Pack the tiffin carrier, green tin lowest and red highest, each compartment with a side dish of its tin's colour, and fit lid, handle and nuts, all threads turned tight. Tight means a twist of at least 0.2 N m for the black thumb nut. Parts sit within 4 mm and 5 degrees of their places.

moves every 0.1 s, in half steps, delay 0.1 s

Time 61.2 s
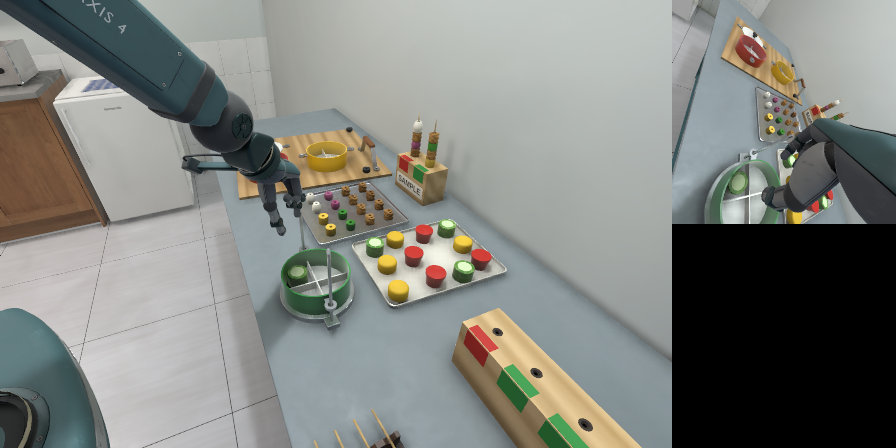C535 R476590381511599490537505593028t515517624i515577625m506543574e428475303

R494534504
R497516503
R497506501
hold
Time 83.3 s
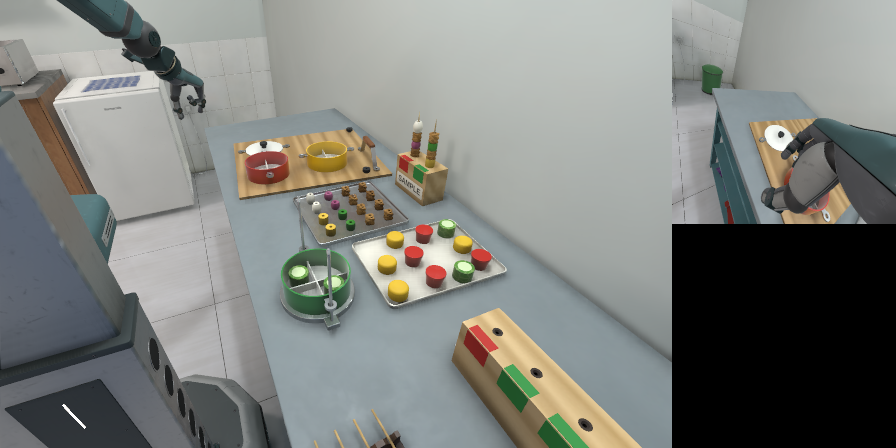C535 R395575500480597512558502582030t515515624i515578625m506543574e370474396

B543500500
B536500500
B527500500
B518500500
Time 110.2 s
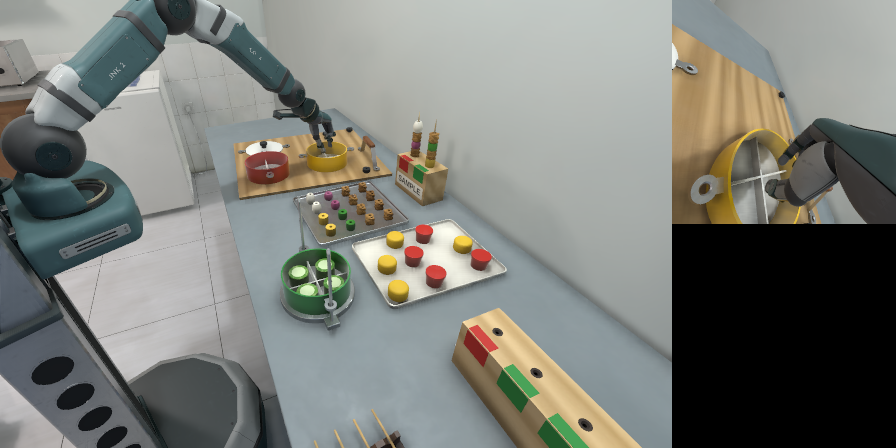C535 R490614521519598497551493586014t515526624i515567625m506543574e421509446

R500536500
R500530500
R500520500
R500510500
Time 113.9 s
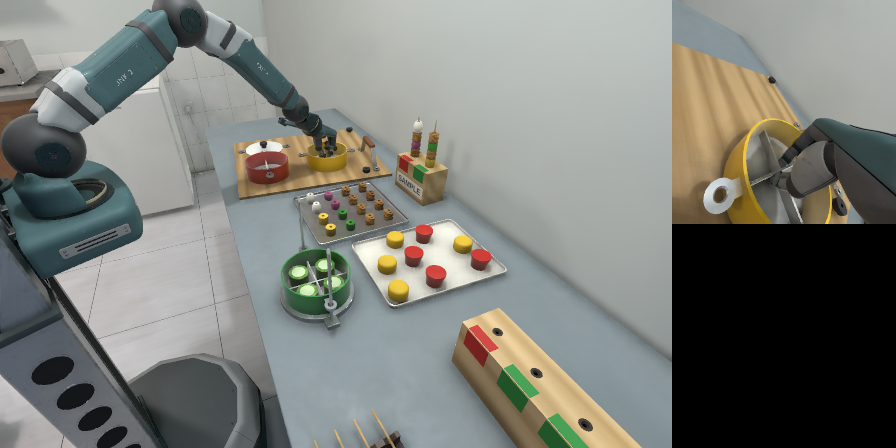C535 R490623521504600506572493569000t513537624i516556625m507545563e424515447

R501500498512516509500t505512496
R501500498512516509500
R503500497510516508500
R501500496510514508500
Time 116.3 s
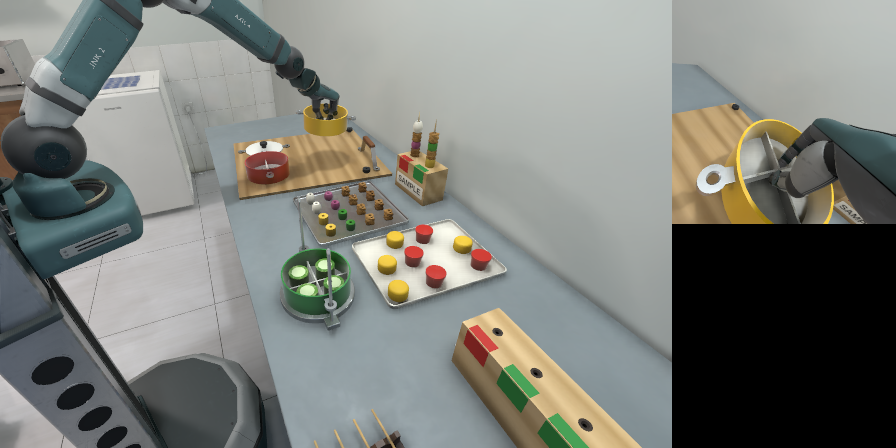C535 R490588516496598521586493550000t515537624i516556625m507545563e414495435

R498426420499512502500
R499442408499514502500
R498460397500514500500
R499474390500516500500
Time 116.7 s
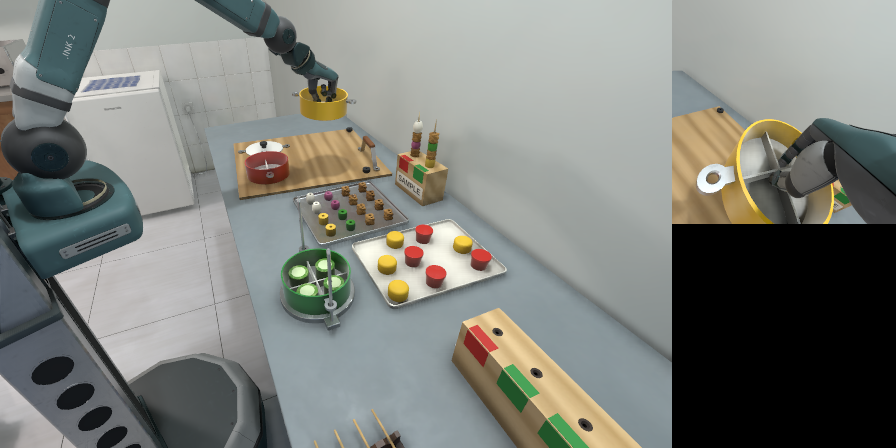C535 R489573500497598522590493543000t516537624i516556625m507545563e406484423

R499486389499518502500
R500494387499520502500
R500498387499520502500
R501498385500520500500
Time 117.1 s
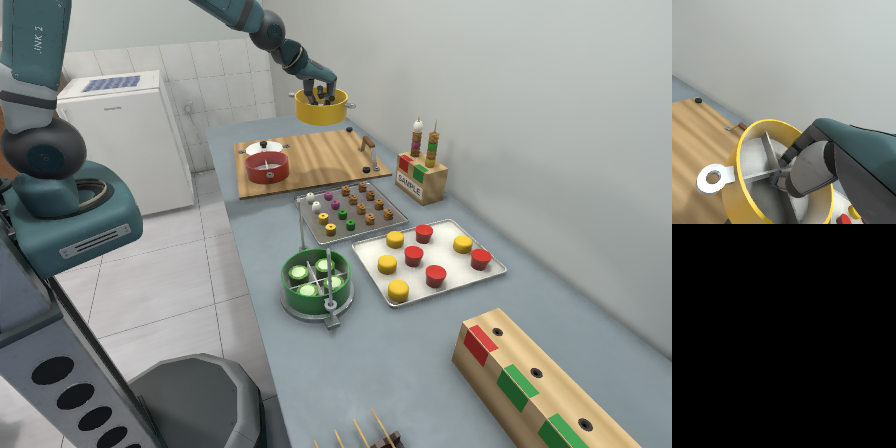C535 R489569478499597523595493531000t516537624i516556625m507545563e398478412

R501500385500522500500
R499500384499522502500
R499500384499524502500
R501500383500524500500
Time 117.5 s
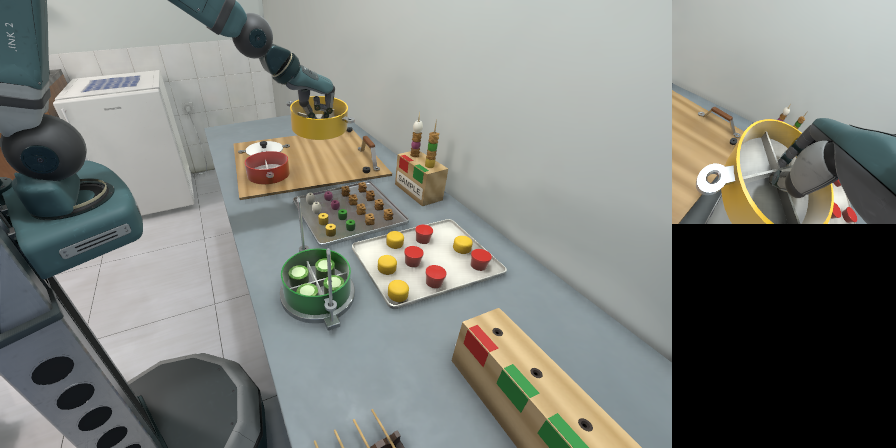C535 R488569455502597523598494516000t516537624i516556625m507545563e391474403

R501500383500524500500
R499500382500526500500
R499500382499526502500
R499500382499528502500
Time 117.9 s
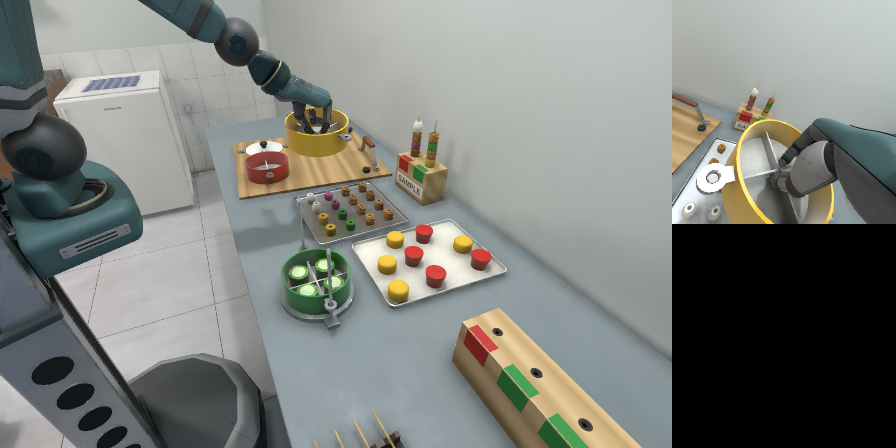C535 R488569432507597523600494498000t516537624i516556625m507545563e384472398

R500500380500528500500
R500500380500528500500
R498500380500528500500
R499500382500528500500
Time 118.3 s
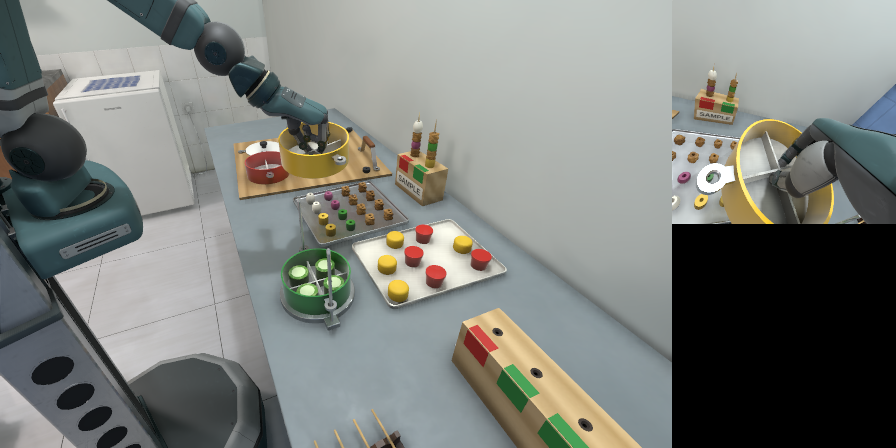C535 R487569409511597522597494479000t516537624i516556625m507545563e379472395

R498500382500530500500
R497502383500528500500
R498518399500524500500
R501538419500518500500
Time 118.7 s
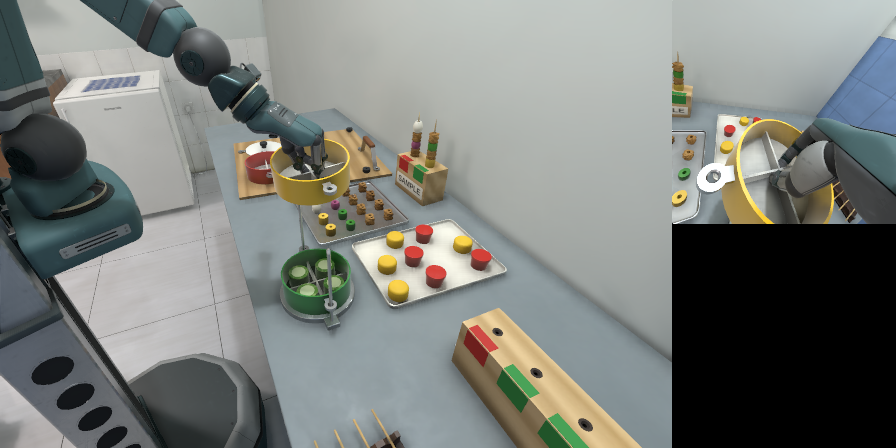C535 R487569386515597520591495459000t516537624i516556625m507545563e378472394

R500558449500512500500
R500564477
R499552491
R500532496
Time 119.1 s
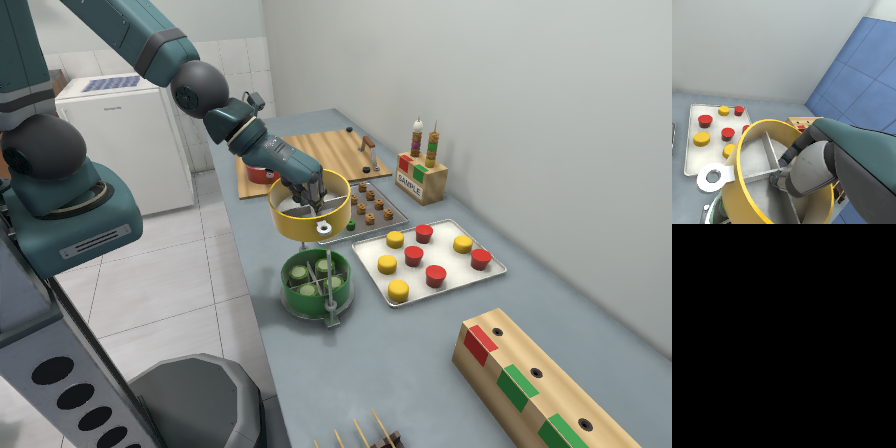C535 R487579376516597519587495451000t516537624i516556625m507545563e386473391

R499514497
hold
hold
hold
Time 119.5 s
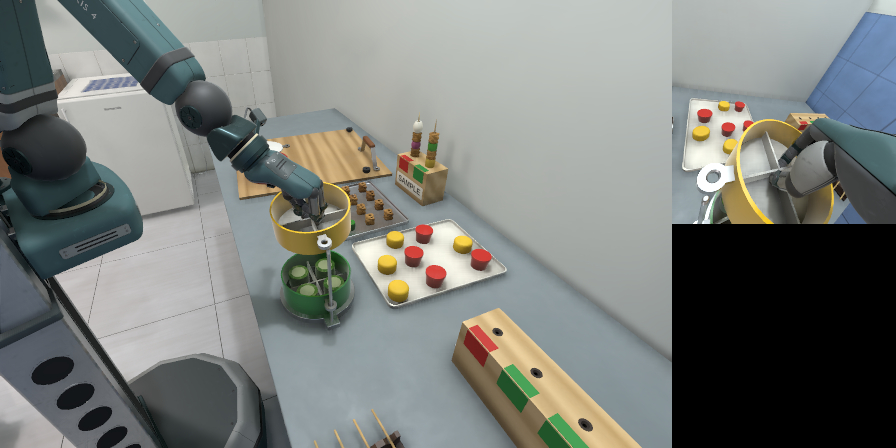C535 R487584375516597519587495451000t516537624i516556625m507545563e390474390

R500502500497498501500
R500506500496494500500
R501508503496494500500
R501510503496492500500
R499508502496494500500
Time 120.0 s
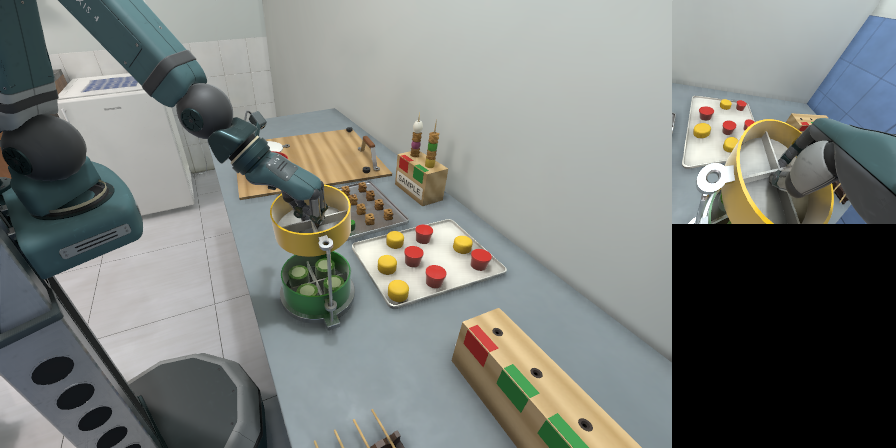C535 R487585375516597517588494453000t516537624i516556625m507545563e391474390

R500504500496496500500
R500502500
hold
hold
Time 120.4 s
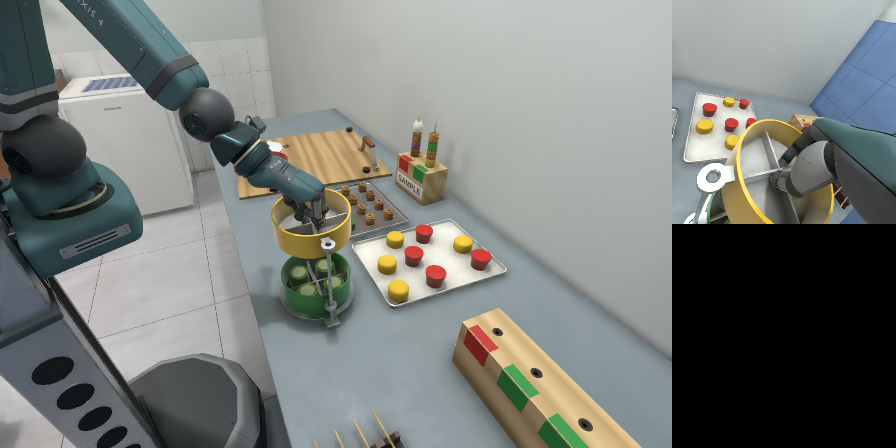C535 R487587375515598515590493456000t516537624i516556625m507545563e392474390

hold
R499504502
R499510502
R500514500
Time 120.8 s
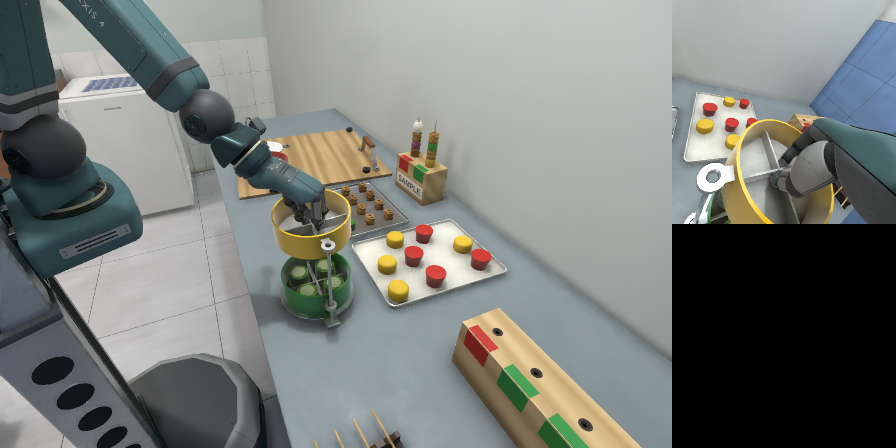C535 R487588375515598515590493456000t516537624i516556625m507545563e393474390

R500514500
R500516500500500500500
R498516499
R498516499
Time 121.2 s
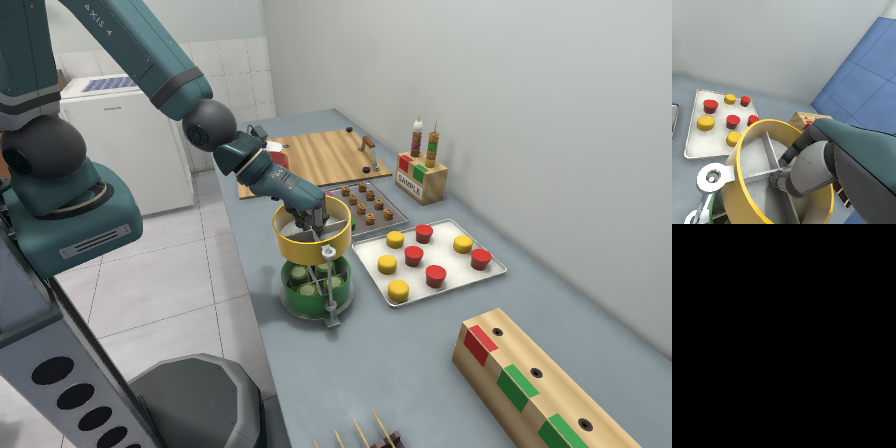C535 R487591375515598515590493456000t516537624i516556625m507545563e396475389

R500512500
hold
R500502500
hold
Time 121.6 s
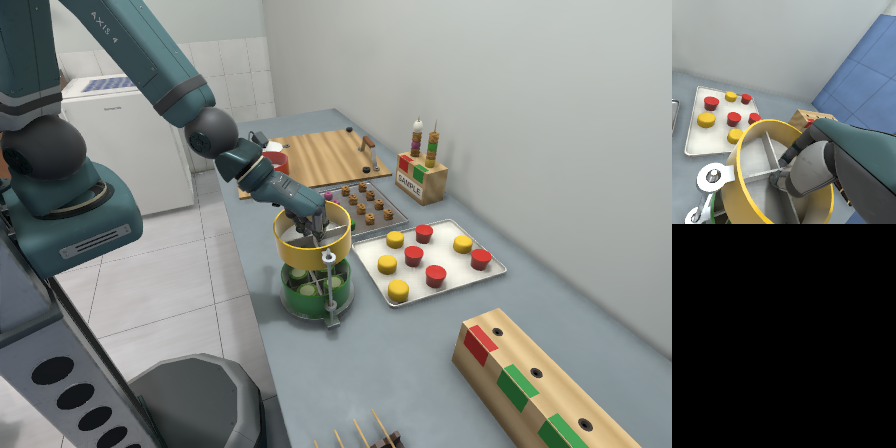C535 R487593375515598515590493456000t516537624i516556625m507545563e398476389

hold
R500514500
R500530500
R500546500
R500552500
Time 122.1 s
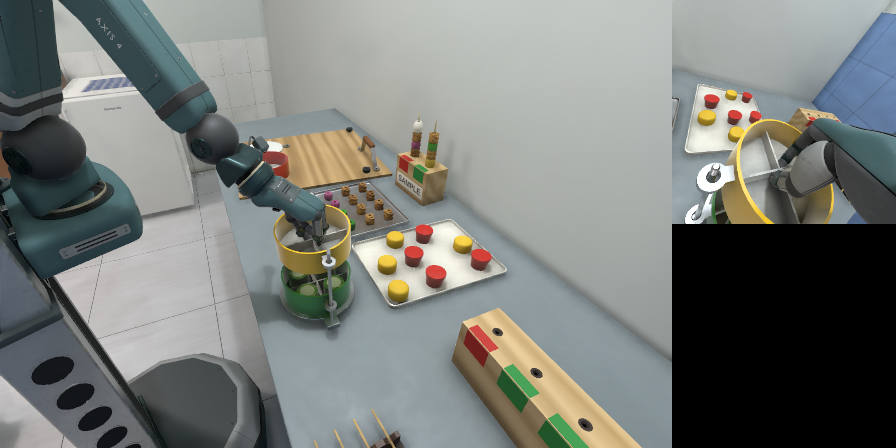C535 R487597375515598515590493456000t516537624i516556625m507545563e401477388

R498546499
R498536499
R498526499
R498520499
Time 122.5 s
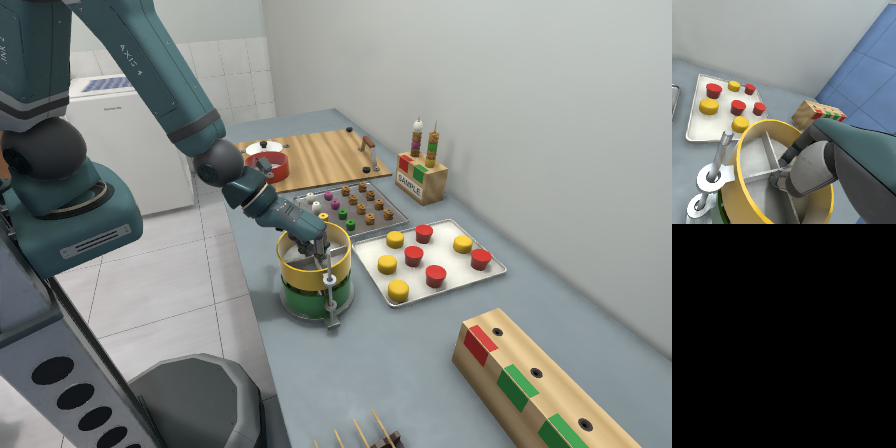C535 R487606375515598515590493456000t516537624i516556625m507545563e409481386

R501514498
R501512498502502501500t501509497i501492497
R501508498t500503499i500497499
R498502499500500500500t500499500i500501500
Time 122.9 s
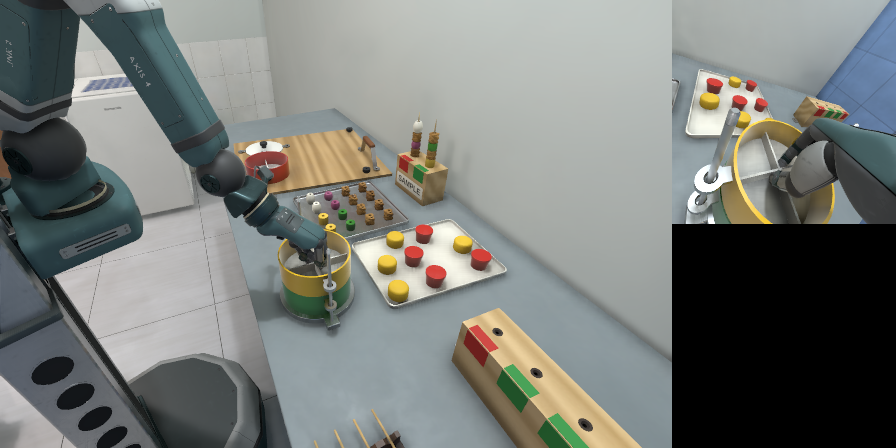C535 R487610375514598515590493456000t516537624i516556625m507545563e413483385

Rt500497500i499503500
Rt500495500i499505500
Rt500491500i499508500m500499505
Ri499508500m500499504
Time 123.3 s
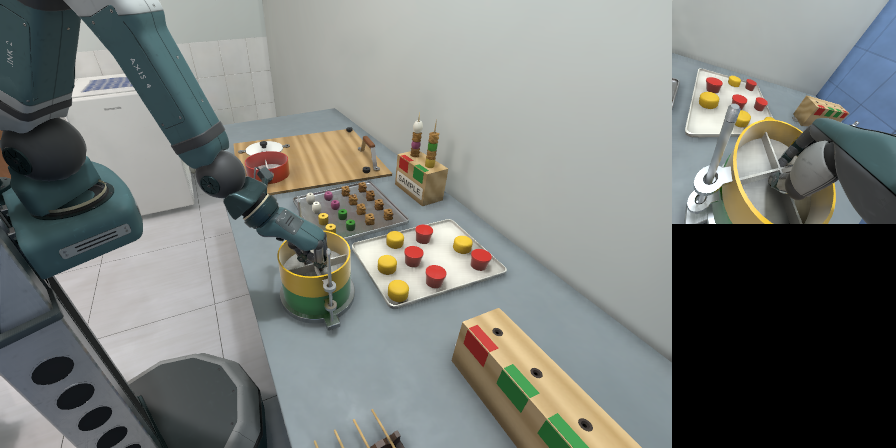C535 R486611375515598515589493456003t515534624i516560625m507545563e413483385

Rt500496500i500504500m500499507
hold
Rm500501504
Rm499501503
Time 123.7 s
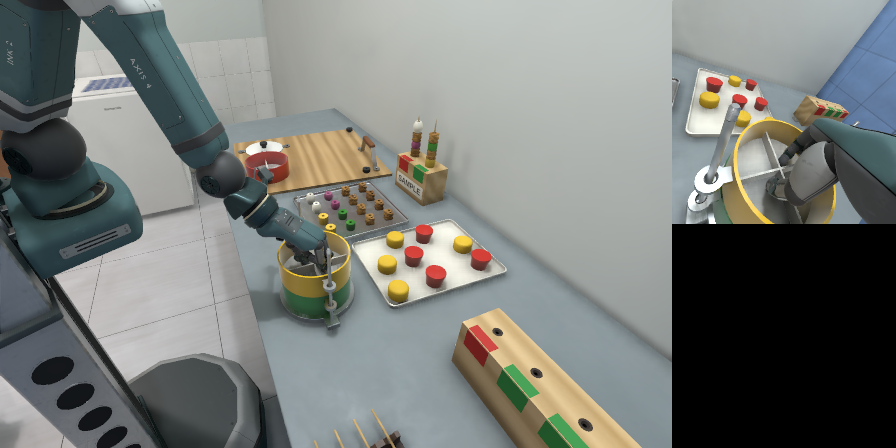C535 R486611375514598515590493456012t515527624i515567625m507543570e413483385

Rm500499503
Rm500500502
Rm500500502
hold
R502498501
R502486501
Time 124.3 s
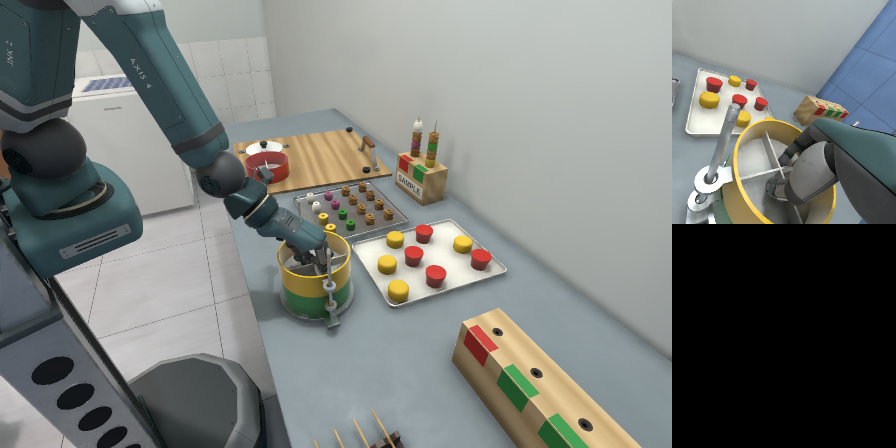C535 R486611375514598515590493456012t515527624i515567625m506544574e413483385

R504470501t500492500i500507500
R515448506501498503500t500488500i500512500
R534434513
R557442524503496503500
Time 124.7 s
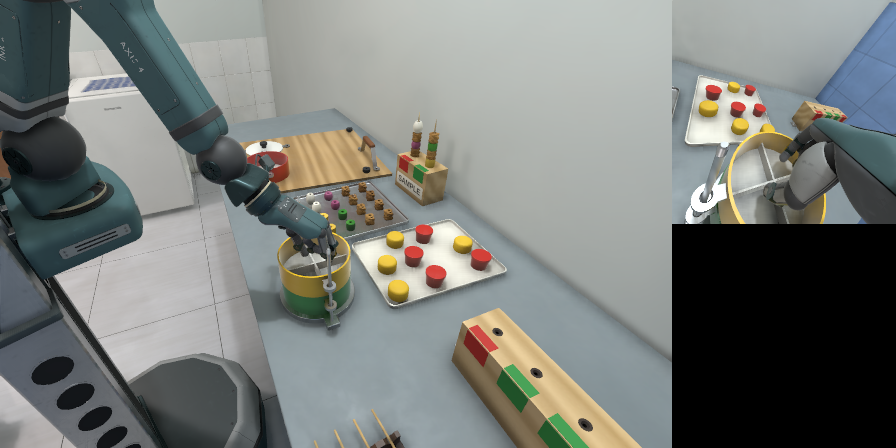C535 R489603376513598515590495457025t515519624i515575625m506544574e409480386

R578460531505494504500
R591484536504492506500
R595500538504494506500
R592518539505496504500
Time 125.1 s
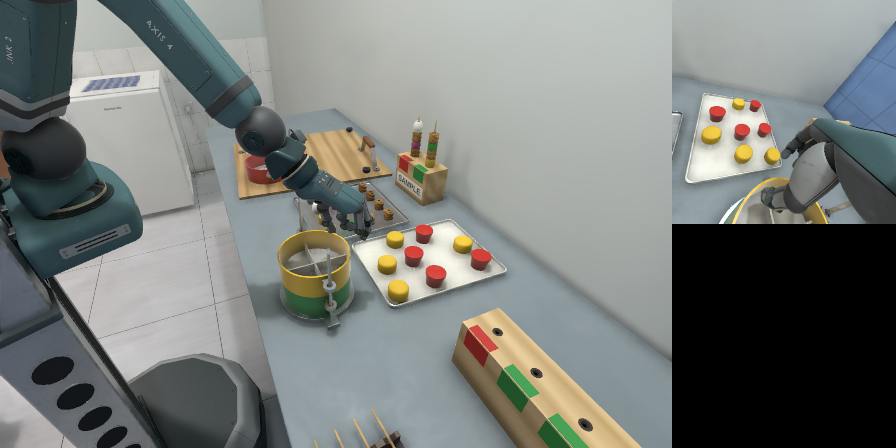C535 R505596382509598519592499461030t515516624i515579625m506544574e410481389

R585536536505496504500
R570558531503496503500
R551572523
R529572513
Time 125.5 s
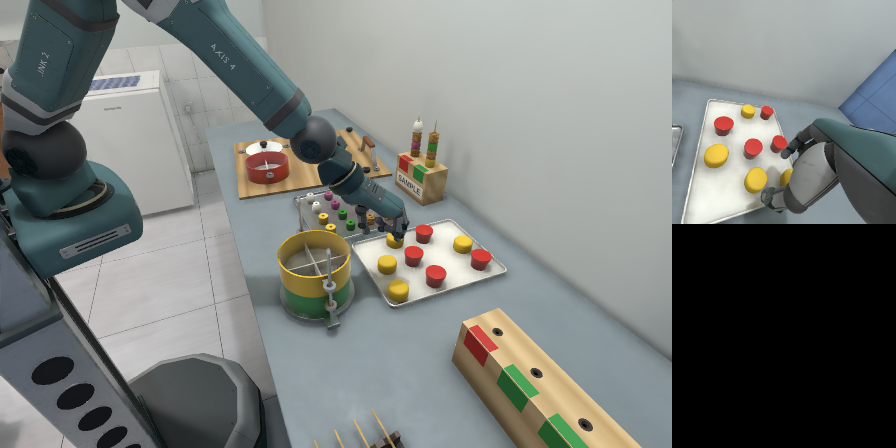C535 R521605389505598522593503463030t515516624i515579625m506544574e425490390

R515562506501500498500
R506544502
R502528501500500500500
R498514499
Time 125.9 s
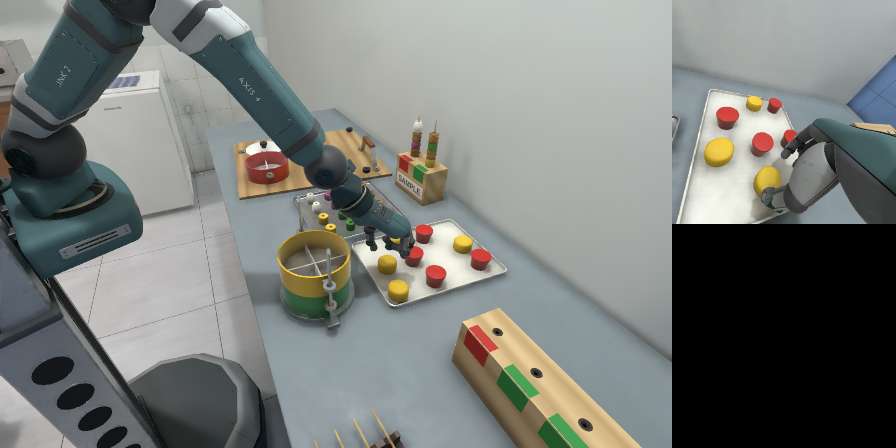C535 R524616390505597522593503463030t515516624i515579625m506544574e434499390

R498504499
hold
hold
R499506502
R499514502
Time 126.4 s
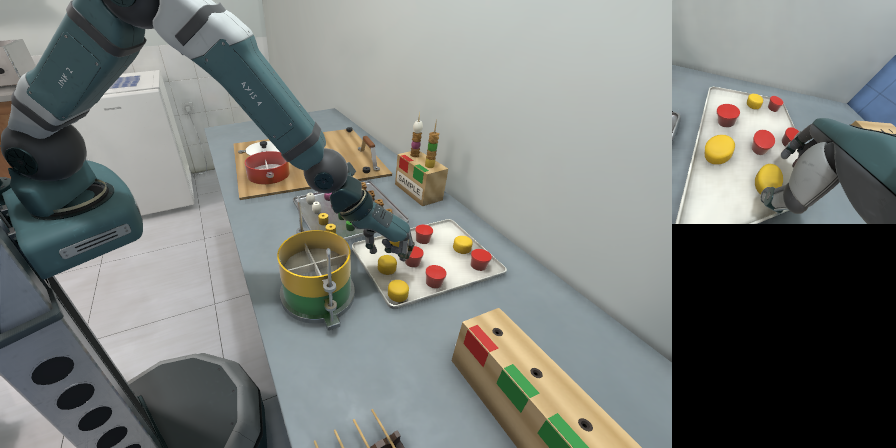C535 R524617390505597522593503463030t515516624i515579625m506544574e435500390

R498522499
R498524499
R500520500
R500514500
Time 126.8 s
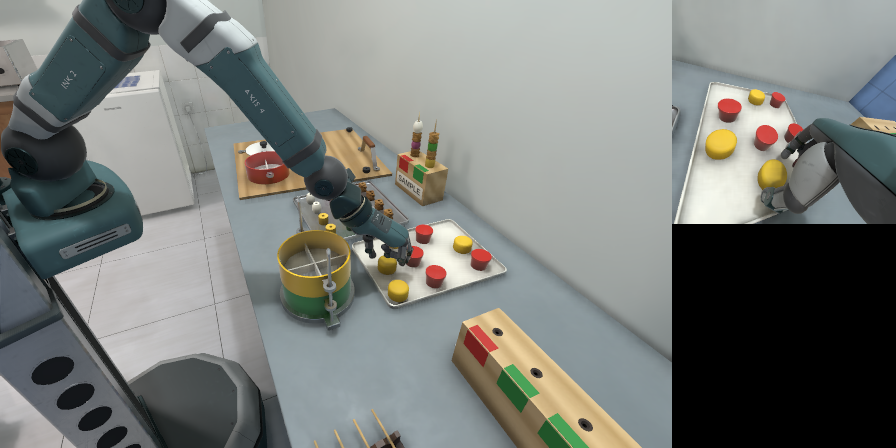C535 R524621390505597522593504463030t515516624i515579625m506544574e437502390

R500508500
hold
R500500500
Rt500505500i500495500
hold
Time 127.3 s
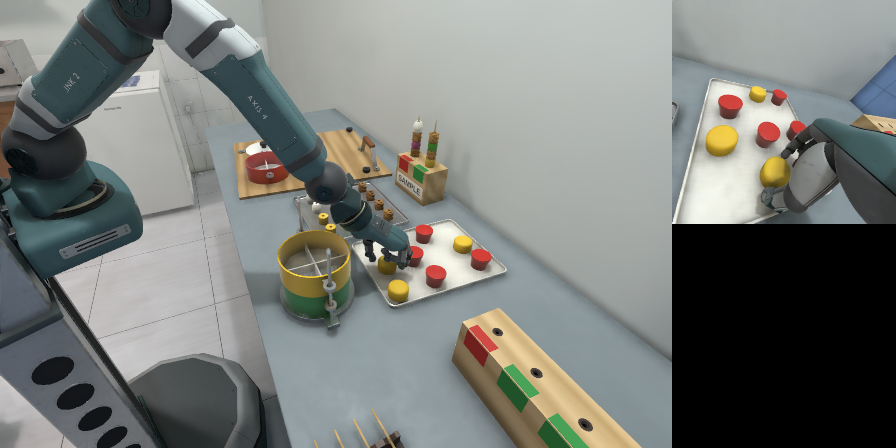C535 R524623390505597522593504463030t515516624i515579625m506544574e438503390

Rt500505500
Rt500503500i500496500
Rt500503500i500496500
Rt500503500
Rt500501500i500499500
Rt500502500i500499500m500500498
Rt500503500i500497500m500500497
Rm500500497
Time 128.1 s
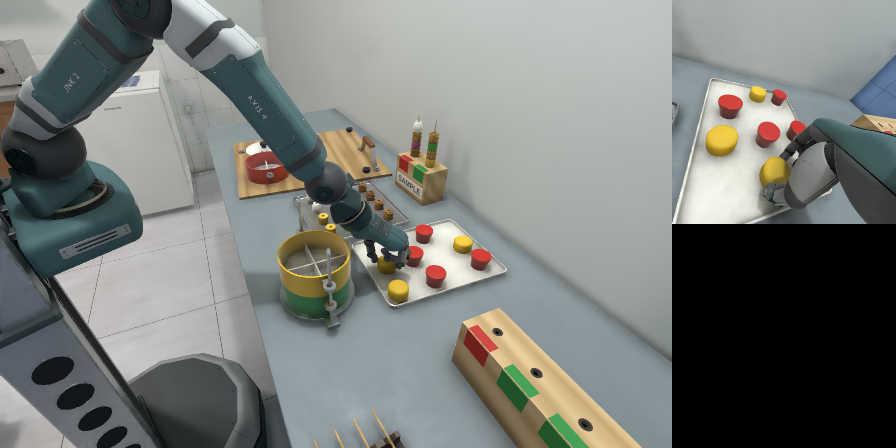C535 R524623390505597522593503463022t515521624i515573625m506544574e438503390

Rm500500497
Rt500504499i500496499
hold
R500498500
R500484500
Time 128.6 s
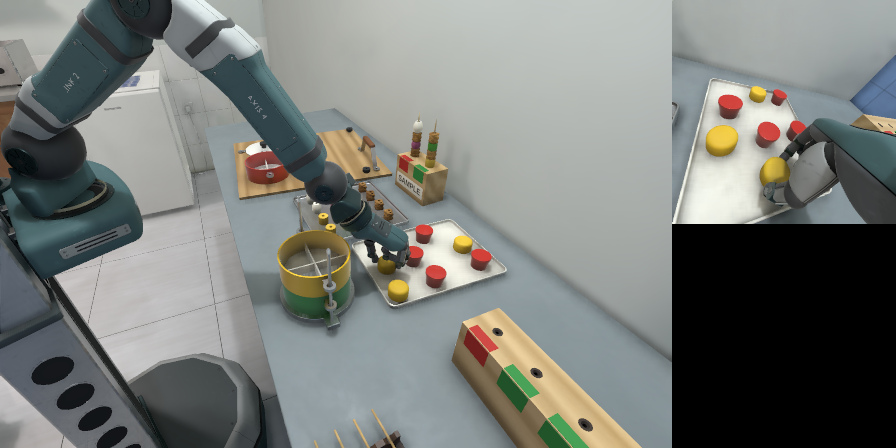C535 R524623390505597522593503463021t515522624i515572625m506544570e438503390

R498466499
R492438499
R485414499
R472402494500502500500
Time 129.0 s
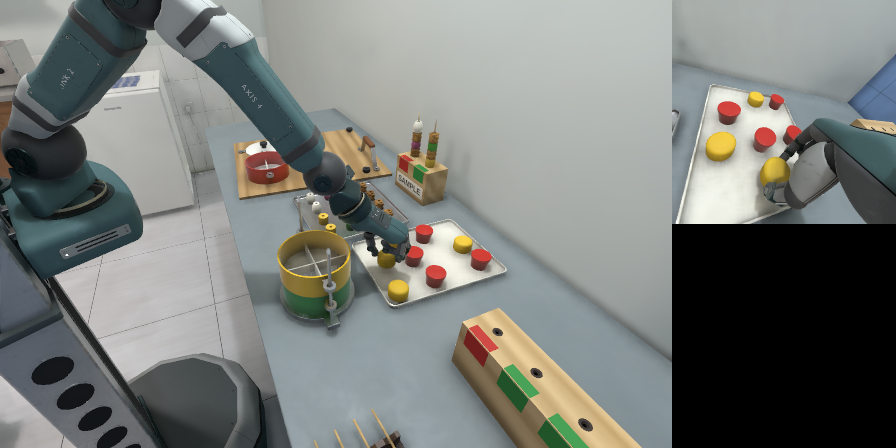C535 R523617390505597522593503463020t515522624i515572625m506544570e434499390

R457406490
R438418487500504500500
R422432486500504500500
R410452483499506502500
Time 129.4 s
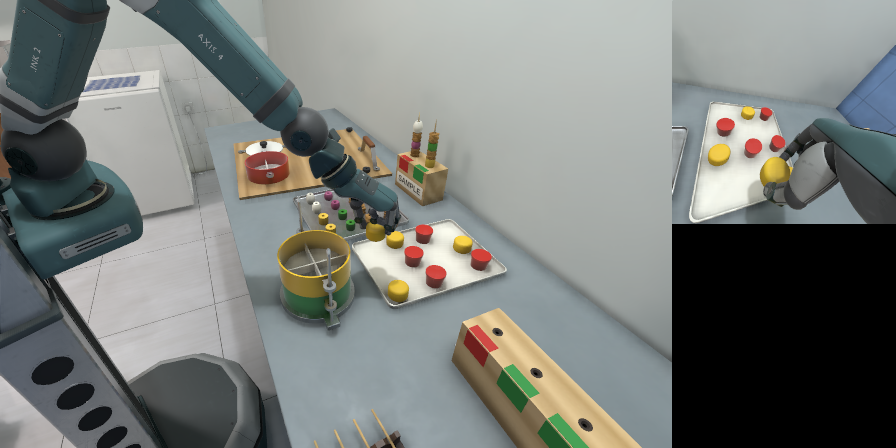C535 R515597388506597522592503462020t515522624i515571625m506544570e419486390

R406472482501506503500
R416490483501506503500
R431504485499506502500
R457514490
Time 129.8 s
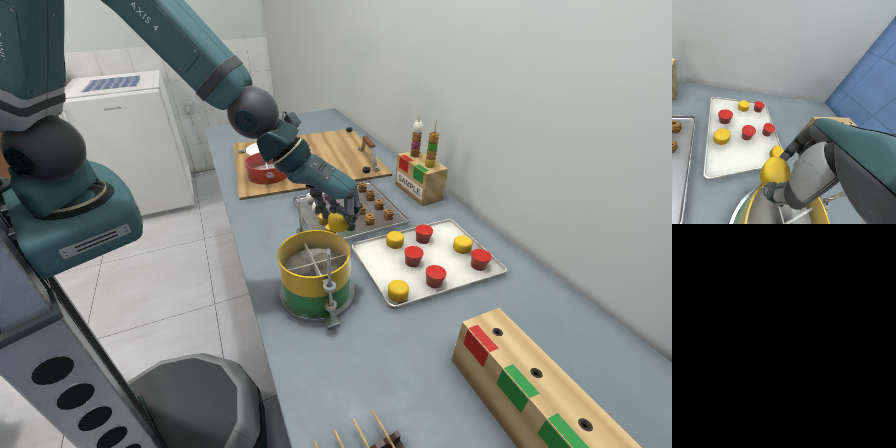C535 R496590385507597522591503458020t515522624i515571625m506544570e403477390

R481518495
R494512498
hold
hold
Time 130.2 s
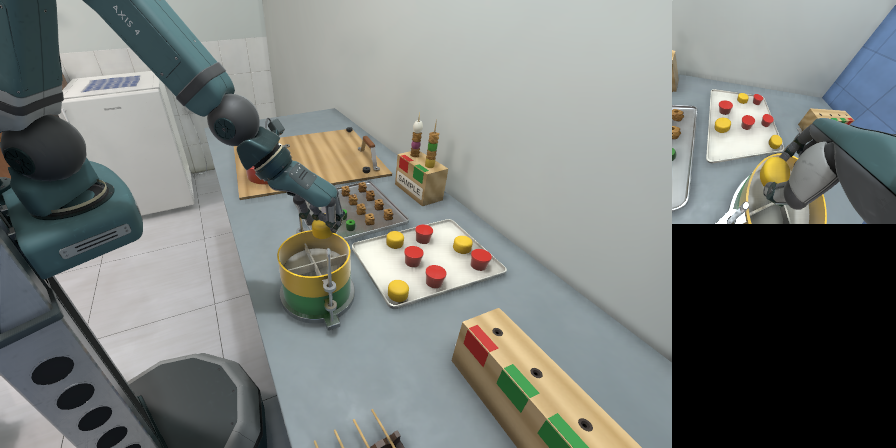C535 R491593384507597522590503457020t515522624i515571625m506544570e401477390

hold
R502512501
R500526500
R500538500
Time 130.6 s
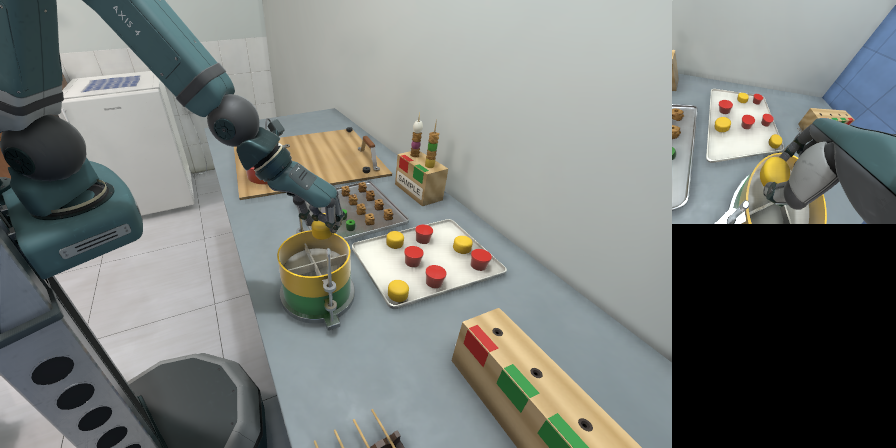C535 R491594384507597522590504457020t515522624i515571625m506544570e401477390

R500544500
R500542500
R500536500
R500526500
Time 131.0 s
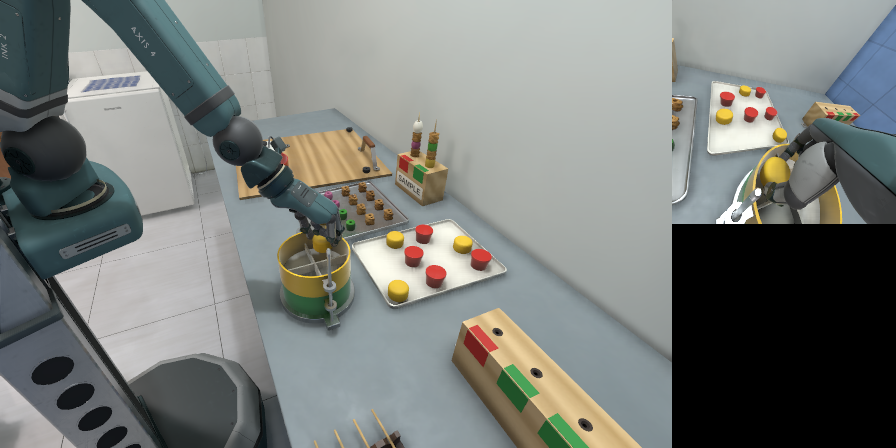C535 R491602384506597522590504457020t515522624i515571625m506544570e408480389

R500518500t500502500
R500510500t500501500i500499500
Rt500499500i500501500
Rt500497500i500504500
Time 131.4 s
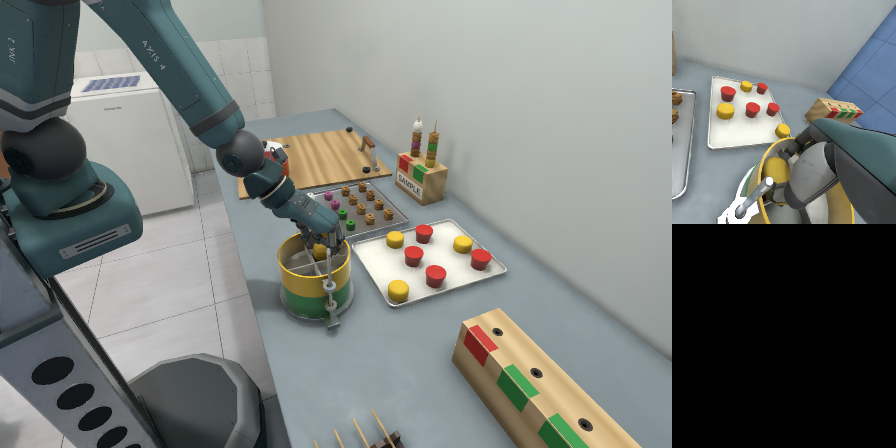C535 R491607384507597522590504457021t515522624i515571625m506544570e412482389

hold
Ri500502500
Ri500501500m500500502
Rt500499500m500500503
Rt500499500m500500504
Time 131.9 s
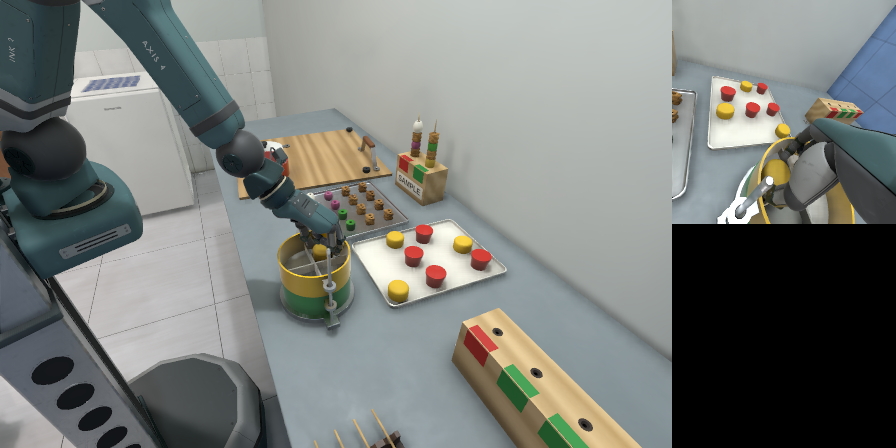C535 R491607384507597522590504457025t515519624i515575625m506544570e412482389

hold
Rt500499500
hold
hold
R500482500
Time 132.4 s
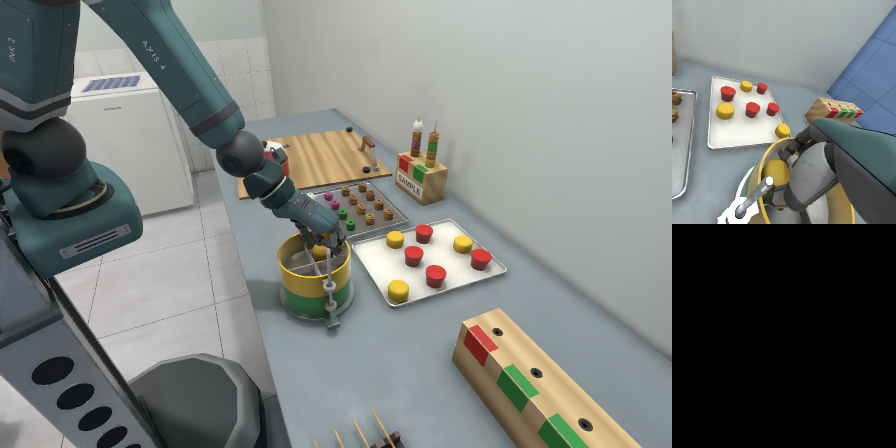C535 R491607384507597522590504457026t515518624i515576625m506544574e412482389

R504466501t500497500i500503500
R517456513498494499500
R535458526497488501500
R560474544495482502500
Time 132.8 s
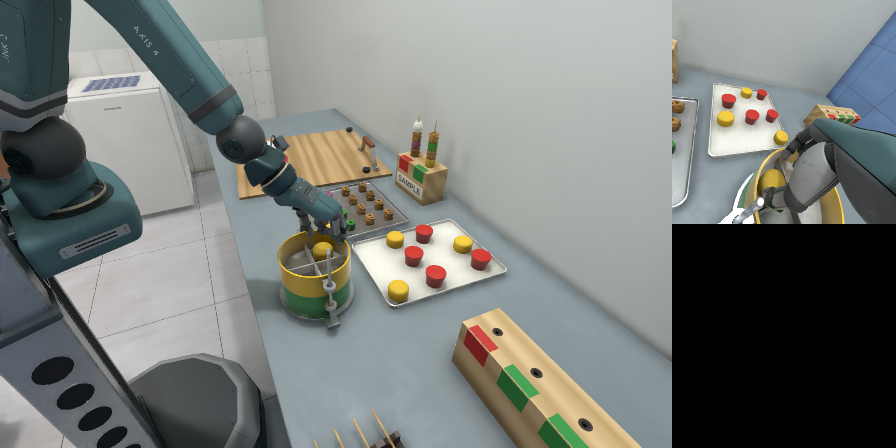C535 R493600385506598521591503459030t515516624i515578625m506544574e408480389

R583490559494476504500
R592500567492474503500
R594502568493474502500
R592506567493476502500
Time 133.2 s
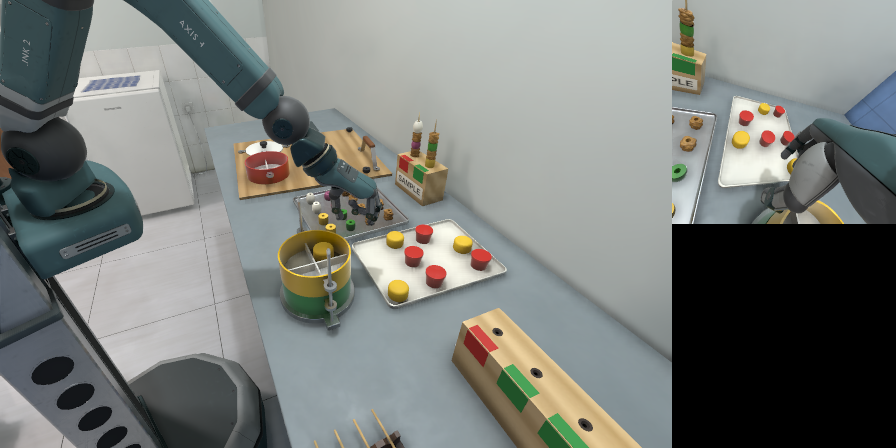C535 R509598396500599517597504475031t515515624i515578625m506544574e415483393

R590516566493476502500
R580540560494480500500
R566562551494484498500
R543574533496490499500
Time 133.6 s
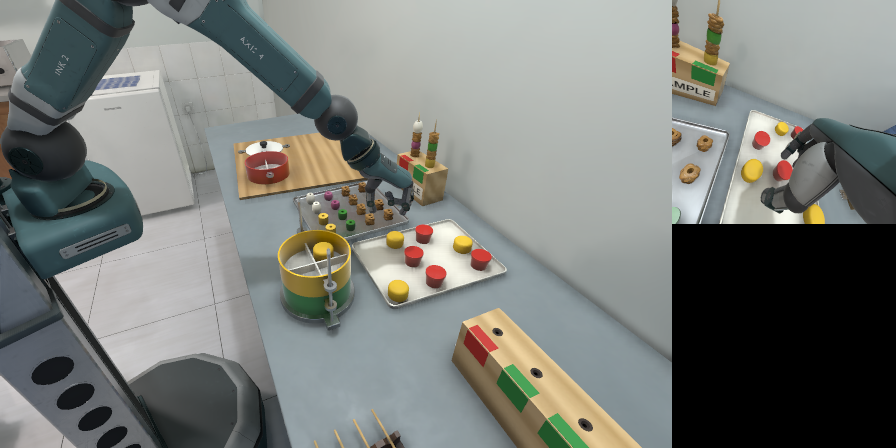C535 R527603409496599512599505490031t515515624i515578625m506544574e429493397

R523572519498494499500
R508554507
R501534503
hold
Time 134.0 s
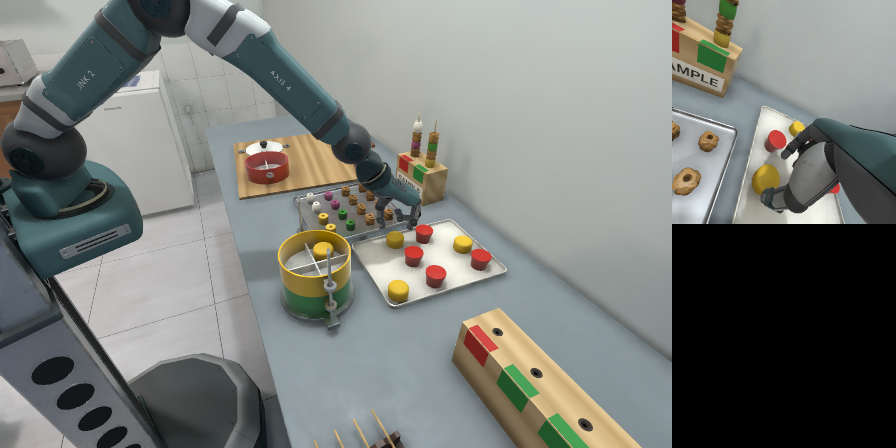C535 R532616412496599510600505494031t515515624i515578625m506544574e438504400

R498506499
hold
hold
R500506500
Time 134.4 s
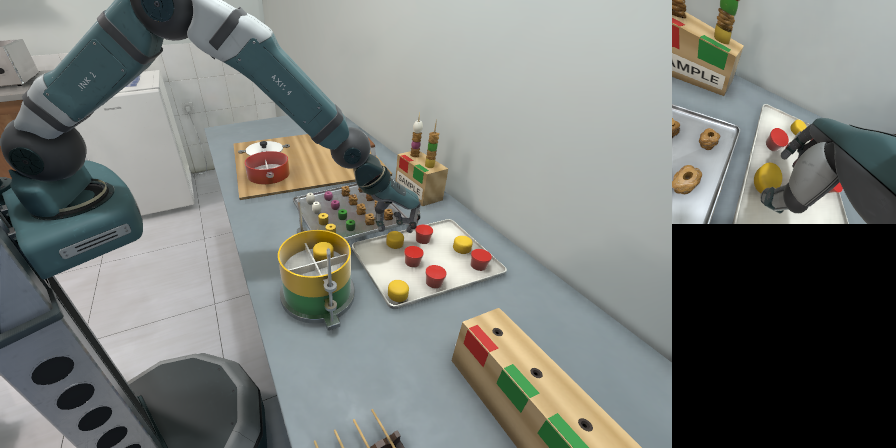C535 R531617412496599510600504494031t515515624i515578625m506544574e439505400

R499514502
R499522502
R500522500
R500520500
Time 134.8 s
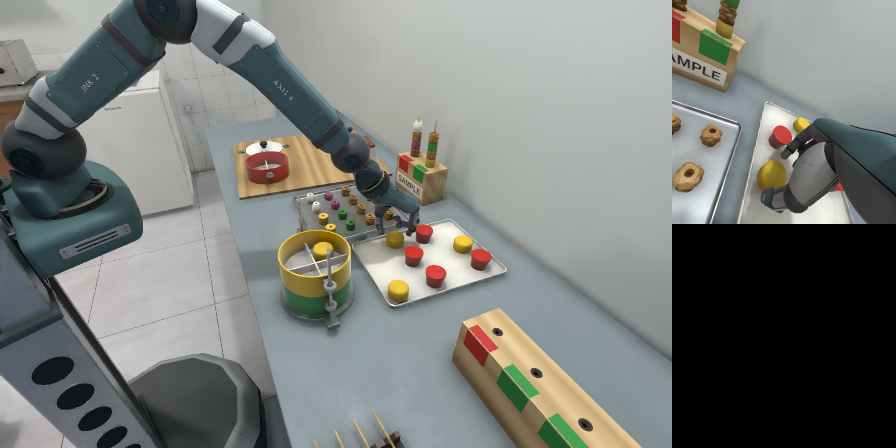C535 R531621412496599510600504494031t515515624i515578625m506544574e440506400

R500516500
hold
R500502500
Rt500506500i500495500
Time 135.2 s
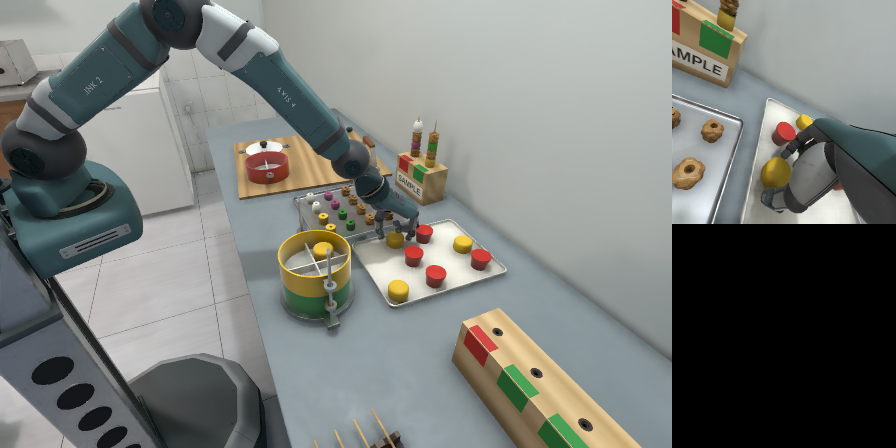C535 R531623412496599510600504494031t515515624i515578625m506544574e442508400

hold
hold
Rt500504500i500496500
Rt500504500i500496500
Rt501500500i500501500
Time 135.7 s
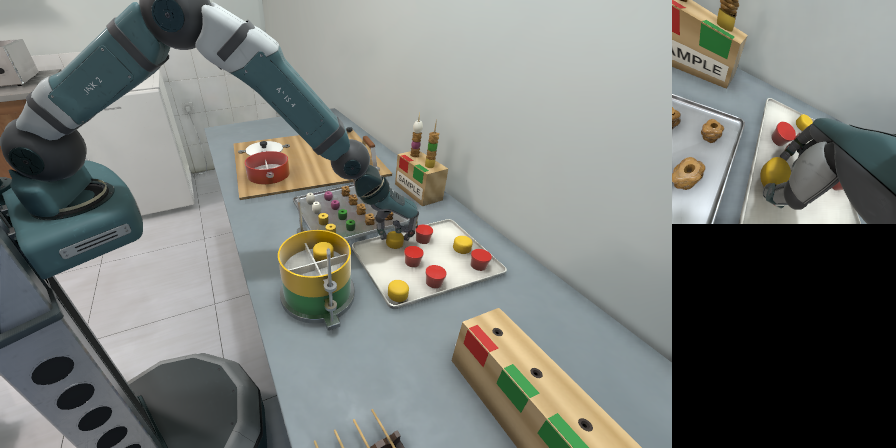C535 R531623412496599510600504494022t515521624i515573625m506544574e442508400

Rt500502500i500498500m500500499
Rm500500498
Rt500503500i500496500m500500497
Rt500504499i500496499m500500497
hold
Ri500496499
Rm500500499
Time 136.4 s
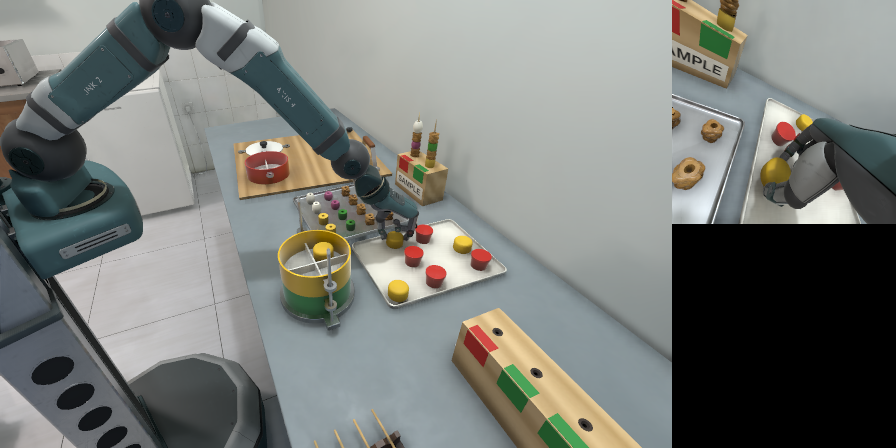C535 R531623412496599510600504494021t515522624i515572625m506544570e442508400

R500498500i501496500
R500486500
R498468499
R493438495
R487416489500502500500
